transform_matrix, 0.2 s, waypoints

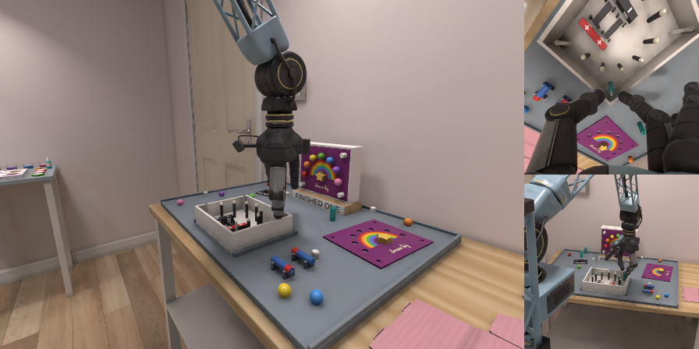R 774 -64 88, 3 5 -100, 54 84 6, 23, tips 0 -24 176, 30 120 161, 0 22 179, -30 120 161. Camera 521 -548 280, 39 90 -22, 92 -40 -1
matrix: -0.839 0.543 0.032 0.774 0.544 0.838 0.046 -0.064 -0.001 0.056 -0.998 0.088; gripper: 0.023; thumb: 0.000 -0.024 0.176; index: 0.030 0.120 0.161; middle: 0.000 0.022 0.179; ring: -0.030 0.120 0.161

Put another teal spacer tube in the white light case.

matrix: -0.839 0.543 0.031 0.774 0.544 0.838 0.046 -0.064 -0.001 0.056 -0.998 0.088; index: 0.030 0.124 0.157; ring: -0.030 0.124 0.157
